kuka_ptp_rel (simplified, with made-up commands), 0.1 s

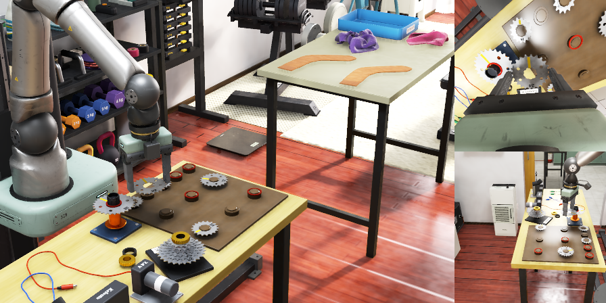R joints 10 4 12 123 -1 52 28, 416 9 102, 0 0 -100, 44 90 1, 79. Torso joints 388. Camera 1442 -1097 900, -53 73 -43, 81 58 -1

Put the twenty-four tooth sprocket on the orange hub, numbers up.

PTP_REL {A1 1.18, A2 -1.21, A3 -0.82, A4 0.40, A5 0.42, A6 0.98, A7 -6.02}
GRIP(68.8)
